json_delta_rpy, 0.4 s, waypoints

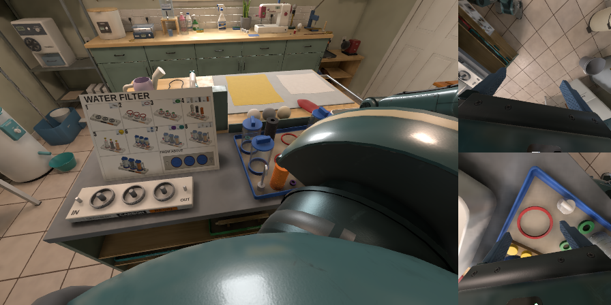R 101 -679 926, 2 0 -100, -20 98 0, 98. L 330 419 1206, 0 0 -100, 0 100 0, 110. Base. Head -45 46. Camera 87 -57 1403, 49 -49 -72, -71 -71 0

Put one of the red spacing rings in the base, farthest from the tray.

{"right": {"position": {"x": -1.1, "y": 1.0, "z": -30.3}, "rotation": {"roll": -0.1, "pitch": 0.1, "yaw": -0.1}}, "left": {"position": {"x": 0.1, "y": -0.1, "z": -0.2}}, "head": {"pan": 0.1, "tilt": 0.0}}
